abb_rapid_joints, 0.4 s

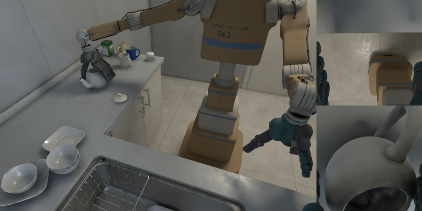R joints 11 74 37 -96 87 32, 326 -793 60, 10 18 -98, -17 97 16, 156, tips 0 -104 175, 43 101 179, 14 101 179, -14 101 179, -43 101 179. L joints 53 15 63 18 -114 99, 654 241 115, 0 0 -100, 0 -100 0, 156, tips 0 97 180, 43 -93 183, 14 -93 183, -14 -93 183, -43 -93 183. Torso joints 564. Camera 1226 23 738, -71 -30 -63, -37 93 -4
T_ROB_R: MoveAbsJ [11.4,74.0,36.9,-96.2,87.4,32.3], vmax, fine, tool0;
T_ROB_R: g_MoveTo 156.4;
T_ROB_R: Set_thumb [0.0,-104.0,175.5];
T_ROB_R: Set_index [42.7,100.9,179.0];
T_ROB_R: Set_middle [14.2,100.9,179.0];
T_ROB_R: Set_ring [-14.2,100.9,178.9];
T_ROB_R: Set_little [-42.7,100.9,178.9];
T_ROB_L: MoveAbsJ [53.1,15.3,62.8,17.6,-113.6,99.0], vmax, fine, tool0;
T_ROB_L: g_MoveTo 156.4;
T_ROB_L: Set_thumb [0.0,96.6,180.2];
T_ROB_L: Set_index [42.7,-93.4,183.4];
T_ROB_L: Set_middle [14.2,-93.4,183.4];
T_ROB_L: Set_ring [-14.2,-93.4,183.4];
T_ROB_L: Set_little [-42.7,-93.4,183.4];
Set_torso [563.8];

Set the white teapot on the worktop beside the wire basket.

T_ROB_R: MoveAbsJ [9.5,74.7,39.1,-94.5,87.1,33.5], vmax, fine, tool0;
T_ROB_R: Set_thumb [0.0,-104.9,175.8];
T_ROB_R: Set_index [42.7,101.2,179.3];
T_ROB_R: Set_middle [14.2,101.2,179.3];
T_ROB_R: Set_ring [-14.2,101.2,179.3];
T_ROB_R: Set_little [-42.7,101.2,179.3];
